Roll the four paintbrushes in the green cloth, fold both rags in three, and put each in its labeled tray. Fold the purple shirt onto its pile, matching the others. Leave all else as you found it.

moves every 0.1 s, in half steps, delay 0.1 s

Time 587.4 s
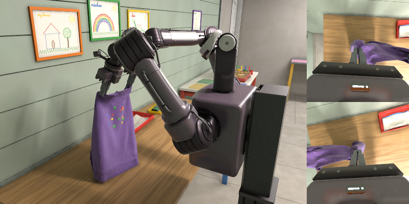C518 R468576551463590522554501584002e567519553 L444575512462590523553501585004e487519423

R486460509514480501500 L486464507494518512500
R484460511516480501500 L486464507496518512500
R484460513516480501500 L486464507496516512500
R486460511514480501500 L486464507496516512500
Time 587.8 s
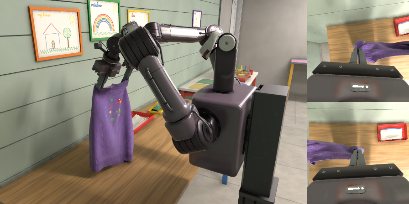C518 R464568553458587526540492591002e567516549 L440567514457587525564509576004e490517424

R488462510514480499500 L488466506496516512500
R488466510512484500500 L488470504496514510500
R492474506510488502500e490502496 L490476504496512508500
R494482504508490502500 L494482502496508506500
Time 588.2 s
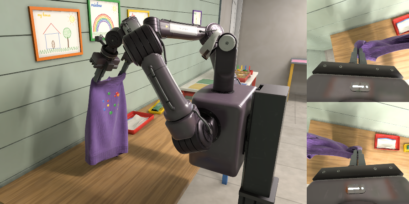C518 R461560555454585527527484595002e567515546 L437561516454584528571516568004e493516425

R498490504 L498490500498504504500
hold
R504498502502500500500
hold
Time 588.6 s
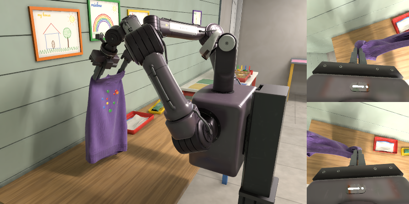C518 R460558555453584528524482595002e567515546 L437559516453584529573519565004e494515426

hold
hold
hold
hold
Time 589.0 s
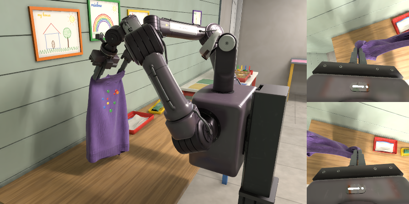C518 R460558555452583528524482595002e567515546 L437559516453584529573519565004e494515426

hold
hold
hold
hold
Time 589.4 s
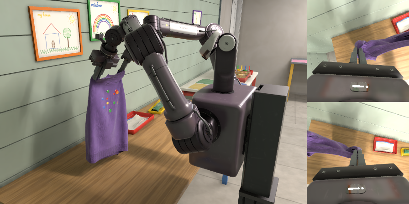C518 R460558555452583528524482595002e567515546 L437559516453584529573519565004e494515426

hold
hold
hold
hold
